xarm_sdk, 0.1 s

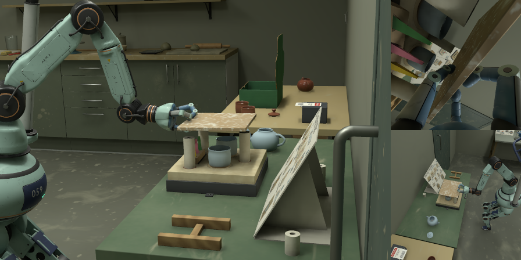R 558 196 958, 99 -3 -13, 13 1 99, 15, tips 0 -9 151, 17 9 109, -17 10 108. Base. Camera 977 -1531 1362, -24 94 -24, 97 24 -3
arm.set_servo_cartesian([557.7, 196.2, 958.3, 97.3, 0.5, 88.5])
arm.set_gripper_position(91)
arm.move_thumb(0.0, -8.6, 150.6)
arm.move_index(16.5, 9.4, 108.6)
arm.move_middle(-16.6, 9.7, 108.4)
base.move(0.0, 0.0, 0.0)

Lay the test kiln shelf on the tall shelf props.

arm.set_servo_cartesian([557.5, 197.5, 957.9, 95.9, 0.4, 88.6])
arm.set_gripper_position(156)
arm.move_thumb(0.0, 24.8, 127.3)
arm.move_index(18.3, 5.0, 108.6)
arm.move_middle(-18.5, 5.7, 109.3)
base.move(0.1, 0.1, 0.0)
